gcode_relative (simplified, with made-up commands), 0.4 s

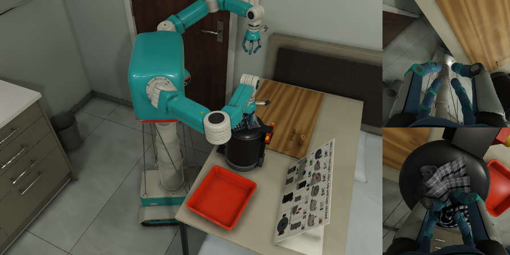R 401 -269 268, 1 0 -100, -75 -66 -1, 6, tips 0 -3 121, 14 0 121, 0 16 116, -14 0 121. L 502 224 340, -1 0 -100, 96 -29 -1, 28, tips 0 21 123, 20 0 123, 0 -20 123, -20 0 123. Base. Camera 155 -1298 1239, 0 72 -70, 100 -3 -3

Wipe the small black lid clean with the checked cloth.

T1 G91 G1 X13.2 Y-11.1 Z-0.2 A0.0 B0.0 C0.0 S0.0
T2 G91 G1 X0.0 Y0.0 Z0.0 A0.0 B0.0 C0.0 S27.7
